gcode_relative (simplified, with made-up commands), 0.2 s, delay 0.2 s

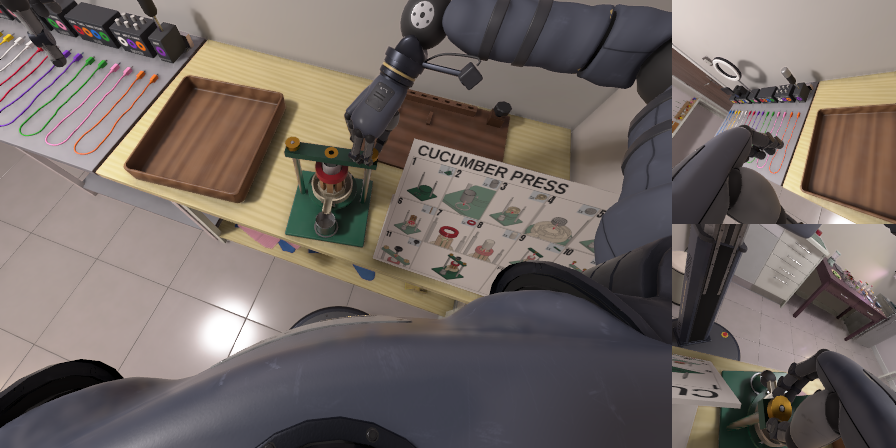R 434 -154 211, 0 0 -100, -56 83 0, 20, tips 15 27 124, 23 62 125, 7 64 125, -10 40 59, -21 40 54. L 551 268 431, 1 0 -100, -97 -26 -1, 96, tips 15 12 123, 21 -106 124, 4 -106 125, -13 -107 122, -28 -104 102. Base. Head -12 66. Camera 108 -14 654, 40 -8 -91, -21 -98 0

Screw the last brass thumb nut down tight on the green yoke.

T1 G91 G1 X1.0 Y-0.1 Z-0.2 A0.2 B-0.3 C-18.4 S5.7
T1 M100 (thumb) 1.0 0.7 0.3
T1 M100 (middle) -0.2 -1.3 -0.3
T1 M100 (ring) 0.5 0.8 -1.4
T1 M100 (little) -0.5 1.0 -0.8
